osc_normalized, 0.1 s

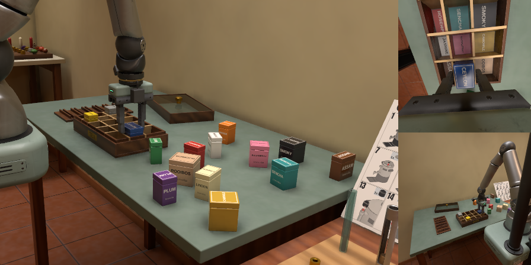R 398 58 67, 0 0 -100, 100 3 0, 50. Base. Camera -101 -936 411, 56 77 -31, 81 -58 4

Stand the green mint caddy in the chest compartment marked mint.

[0.002, -0.006, 0.047, 0.000, 0.000, 0.000, -0.02, 0.000, 0.000, 0.000]
